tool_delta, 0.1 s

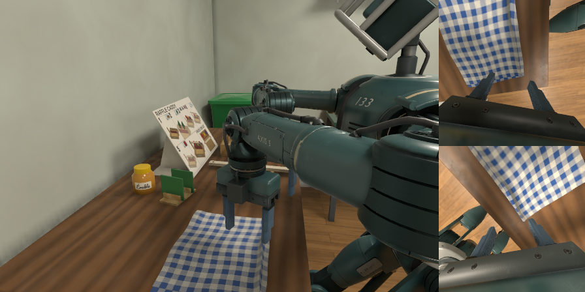R 135 316 654, 1 100 -1, -81 1 59, 69. L 44 318 477, 0 100 1, 81 1 -59, 70. Base. Camera 1248, -1 30 96, 100 3 0

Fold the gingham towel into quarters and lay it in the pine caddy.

R523499478500500528501 L504455478500500529500 B500500500
